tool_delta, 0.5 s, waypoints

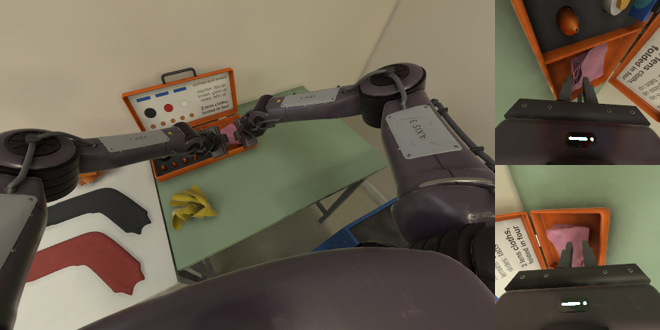R -30 591 563, -25 82 51, 36 57 -74, 19. L -95 591 536, 23 71 66, -36 -57 74, 19. Base. Head -16 54. Camera 641, 0 82 58, 100 0 0

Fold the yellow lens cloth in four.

R501498407478500500500 L488492390520512490500 B500500500 E500500
